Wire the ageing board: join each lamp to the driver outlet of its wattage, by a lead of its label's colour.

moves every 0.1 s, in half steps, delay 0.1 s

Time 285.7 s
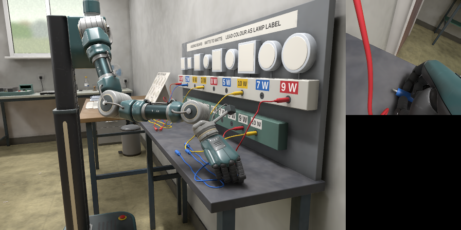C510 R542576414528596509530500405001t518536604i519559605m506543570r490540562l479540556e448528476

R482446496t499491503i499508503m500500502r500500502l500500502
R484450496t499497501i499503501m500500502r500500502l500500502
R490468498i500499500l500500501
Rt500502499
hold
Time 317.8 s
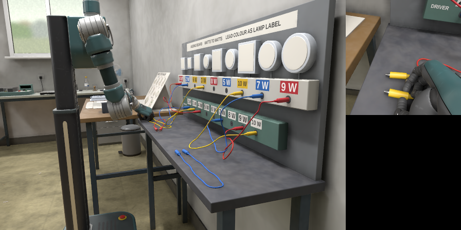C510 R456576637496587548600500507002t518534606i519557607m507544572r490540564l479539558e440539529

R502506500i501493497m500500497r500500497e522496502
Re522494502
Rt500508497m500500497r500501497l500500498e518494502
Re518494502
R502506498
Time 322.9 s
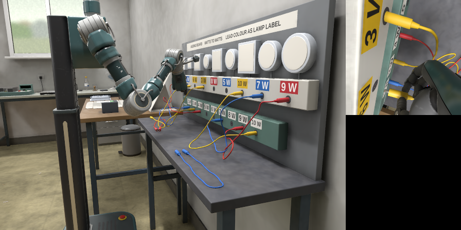C510 R516524594518533593505594465002t518534607i519556607m507545563r490543555l478542550e463532508

R510498506498510506500e514492510
R512498508
R512498506
R510500504
R506500502500502500500
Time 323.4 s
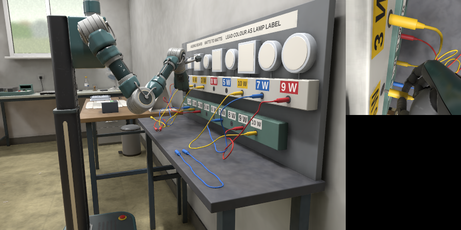C510 R519524595522535591500593464002t518534607i519556607m507545563r490543555l478542550e466530510

R506498502
R506498500
R508498500i501493496
Rt502509496i502492496
R504498500t502511495i502490495
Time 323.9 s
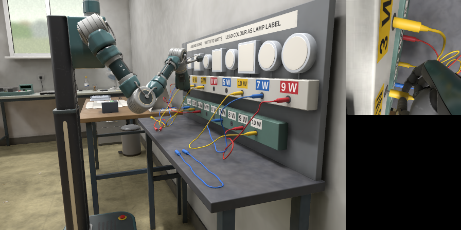C510 R521523595523535591499593464001t517534606i519557607m507545563r490543555l478542550e467529510

Rt503512494i502489494
Rt503513493i502488493
Rt503515492i503487492
Rt504517490i504484490
R504498502t505523485i505479485l501500501
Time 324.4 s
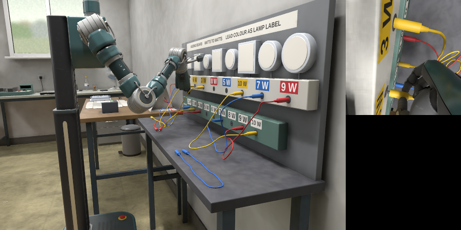C510 R521523595523535591499593464001t517535606i519556607m507545563r490543555l478542550e467529510

R506498502t505524484
R508498502i505478484
R510500502
R512500502
R514500504
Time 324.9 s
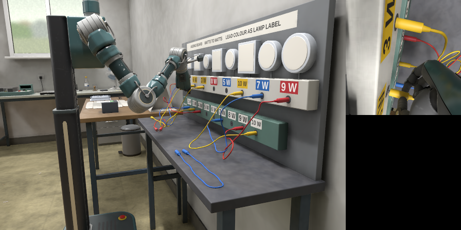C510 R521523595522535591499593464000t517535606i519556607m507545563r490543556l478542551e467529510

R518500504
R520500506
R520500506
R518500506t504524484
hold
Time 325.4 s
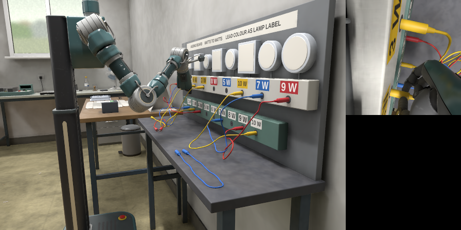C510 R523523596522535591499593464000t516535606i519557607m507545563r490543556l478542551e468528511

hold
hold
hold
R506500502
R498500500t504518489i504482488
R498500500t501507497i501493497
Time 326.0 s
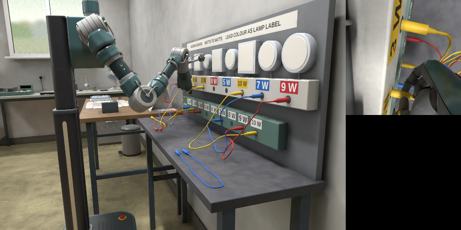C510 R523523596523535591499593464000t515536606i519557608m507545563r490543556l478542551e468528511

Rt500499500i500501500
hold
Rt500498500i500502500
Rt500497500i500502500
Rt500494500i499506500m500500502r500499501l500499501
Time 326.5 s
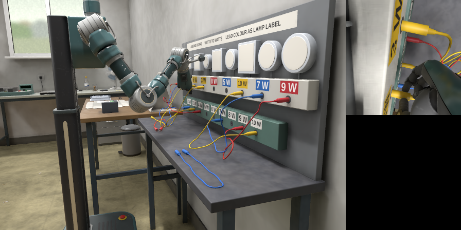C510 R524523596523535591499593464003t515534606i518559608m507545563r490543556l478542551e468529511

Rt502494500i499506500m500499506r500499502l500498504
Rt502497500r500498506l500499503
Rt502500500m499500506r500499504l501499506
Rm499500506r500499507l501499504
Rr500499505l501499504
